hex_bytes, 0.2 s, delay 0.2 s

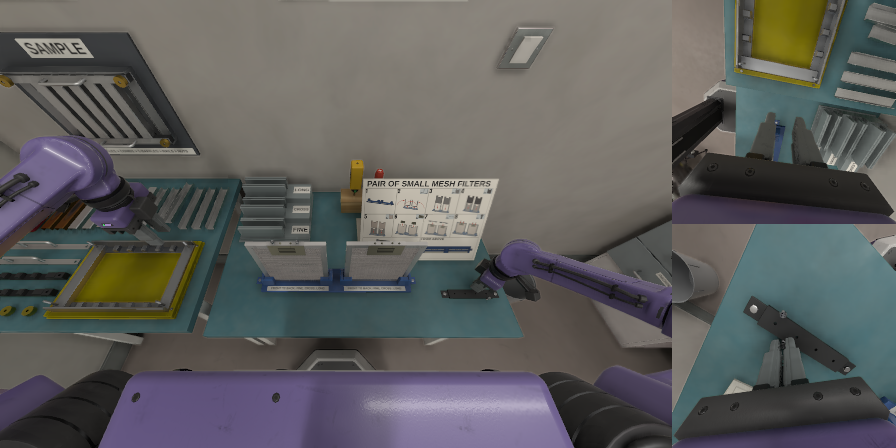R 459 710 254, 0 100 0, -71 0 -71, 8. L -414 441 280, 0 100 0, 0 0 100, 26. Base. Head 0 55. Camera 1451, 0 82 57, 100 0 0

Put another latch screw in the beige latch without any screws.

80480560E80080289CFFF800800800800800800B9B800800800800800
